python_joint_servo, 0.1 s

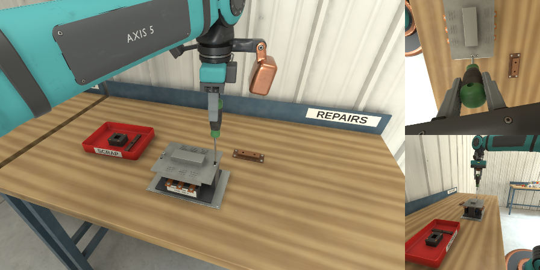R joints 18 -6 89 0 96 61, 563 -165 266, 1 0 -100, 98 19 1, 31. Base. Camera 146 -290 515, 76 28 -59, 34 -94 -2
arm.servo_j([0.320, -0.101, 1.561, 0.003, 1.673, 1.058])
arm.gripper.move(0.031)
base.move(0.000, 0.000, 0.000)

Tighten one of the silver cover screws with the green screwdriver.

arm.servo_j([0.316, -0.092, 1.556, 0.000, 1.681, 1.637])
arm.gripper.move(0.000)
